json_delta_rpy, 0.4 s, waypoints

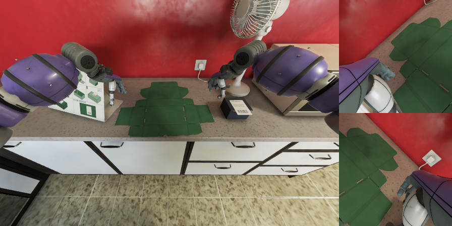R 593 -225 1045, -13 -4 -99, 96 26 -14, 39, tips 15 10 115, 15 84 116, 6 44 74, -10 40 66. L 567 245 1046, -14 2 -99, -98 16 14, 96, tips 15 12 123, 21 -106 124, 4 -106 125, -13 -107 122. Base. Head 0 46. Camera 133 -1 1386, 69 0 -72, 0 -100 0

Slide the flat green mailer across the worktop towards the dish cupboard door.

{"right": {"position": {"x": 43.0, "y": 4.3, "z": -76.8}, "thumb": {"thumb_x": -0.5, "thumb_y": -0.2, "thumb_z": -0.3}, "index": {"index_x": -0.1, "index_y": 0.2, "index_z": 0.0}, "middle": {"middle_x": 0.0, "middle_y": 0.0, "middle_z": 0.1}, "ring": {"ring_x": 0.0, "ring_y": -0.5, "ring_z": -0.3}}, "left": {"position": {"x": 32.3, "y": 9.3, "z": -72.5}}}
